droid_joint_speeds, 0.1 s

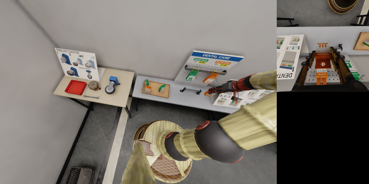R joints 42 14 16 105 18 35 -60, 492 -349 255, 25 2 -97, -6 100 0, 55. Torso joints 274. Base. Camera 36 199 944, 42 9 -90, 21 -98 0

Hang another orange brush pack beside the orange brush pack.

[-0.11, 0.18, -0.05, -0.23, -0.07, 0.08, 0.25, 0.60, 0.000, 0.000, 0.000, 0.00]
